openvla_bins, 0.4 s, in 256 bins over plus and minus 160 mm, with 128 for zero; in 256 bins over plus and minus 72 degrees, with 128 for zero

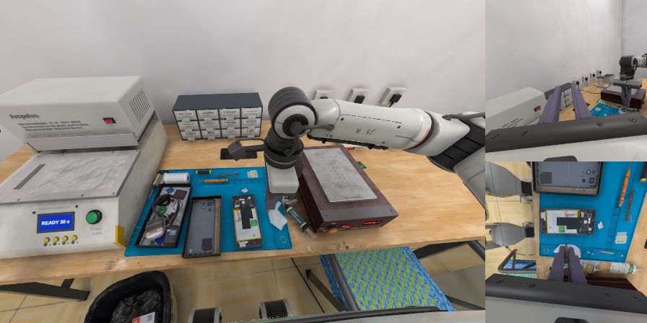R 73 108 429, 0 70 71, 2 -71 70, 9. L -370 -53 226, 62 -57 54, 79 44 -43, 24. Base. Head -5 46. Camera 480, 0 -70 -72

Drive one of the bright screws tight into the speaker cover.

123 133 133 128 128 128 0 128 128 128 128 128 128 48 128 128 128 128 128
